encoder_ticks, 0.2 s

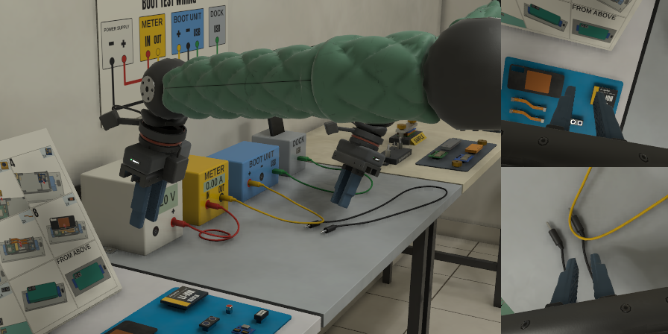R joints 96 60 -116 116 -106 46 -158, 737 -266 809, 32 28 -91, 64 -77 -1, 18. L joints 98 38 -106 78 -87 66 -157, 988 254 929, 24 -7 -97, -30 -95 0, 26. Torso joints 613. Base. Camera 587 1404 1349, 19 -94 -27, -98 -20 1
3138,2729,732,3366,838,2572,248,18,3166,2479,837,2933,1055,2801,257,26,613,0,0,2048

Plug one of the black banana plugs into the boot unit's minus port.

3124,2721,729,3357,821,2565,249,18,3166,2479,837,2932,1055,2801,257,26,613,0,0,2048
